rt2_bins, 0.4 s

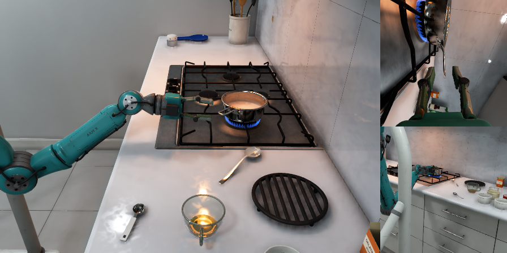R 1040 195 1000, 99 2 -11, 11 17 98, 40. Camera 993 -703 1462, -1 86 -50, 100 1 0

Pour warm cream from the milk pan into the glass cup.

0 166 134 123 129 128 128 189
